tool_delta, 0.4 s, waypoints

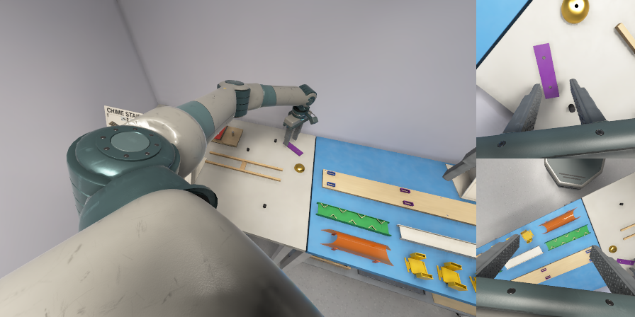R 421 280 128, 0 100 0, -63 0 78, 128. L 265 711 660, -1 100 -1, -81 -1 -59, 52. Base. Head 51 52. Camera 1548, 0 80 61, 100 0 0

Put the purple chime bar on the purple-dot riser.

R500500500500500500500 L518485516501500496500 B500500500
